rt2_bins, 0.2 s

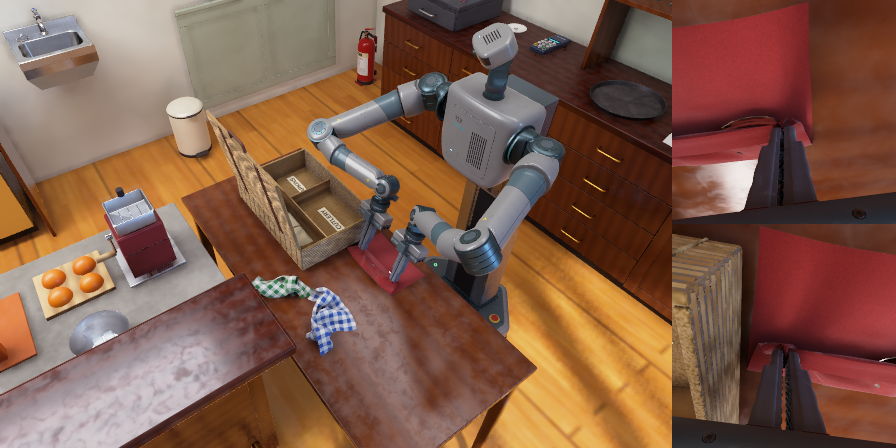R 487 -94 38, 37 1 -93, -1 100 0, 5. L 488 89 39, 38 0 -93, 0 100 0, 2. Base. Camera 1254 864 1403, -39 -58 -71, -82 57 -1

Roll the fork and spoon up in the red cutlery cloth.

0 124 130 121 128 126 128 224 125 127 122 128 128 128 223 128 128 128
